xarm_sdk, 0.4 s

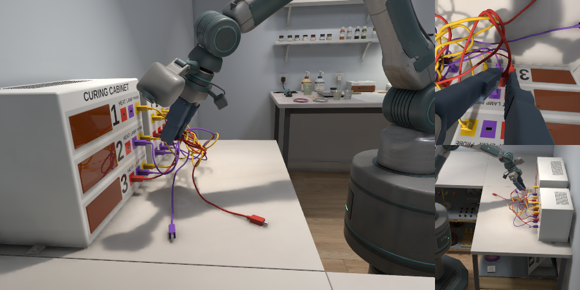R 555 415 148, 47 13 -87, -14 99 8, 13. Base. Camera 164 904 314, 45 -84 -30, -88 -47 -3
arm.set_servo_cartesian([554.7, 414.7, 147.5, 175.1, 28.7, -174.1])
arm.set_gripper_position(118)
base.move(0.0, 0.0, 0.0)

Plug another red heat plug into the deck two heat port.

arm.set_servo_cartesian([597.3, 448.4, 129.8, 174.9, 29.2, -159.4])
arm.set_gripper_position(0)
base.move(0.1, 0.1, 0.0)
